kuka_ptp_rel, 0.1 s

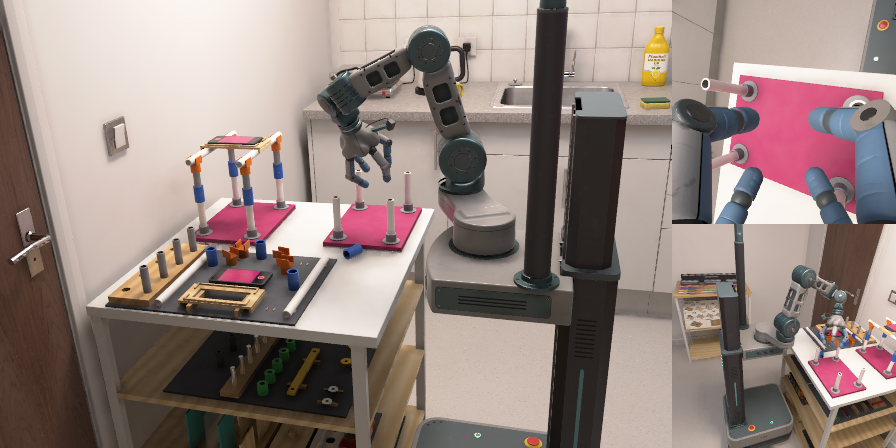R joints 65 -76 9 117 58 64 -91, 374 -265 997, -25 -43 -87, 56 66 -49, 68, tips 0 -44 157, 43 0 158, 0 43 158, -43 0 158. Torso joints 575. Base. Camera -64 1465 1578, 28 -88 -38, -96 -29 -6

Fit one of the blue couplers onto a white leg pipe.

PTP_REL {A1 -2.70, A2 -0.22, A3 2.31, A4 -0.46, A5 2.37, A6 0.77, A7 3.82}
GRIP(67.5)
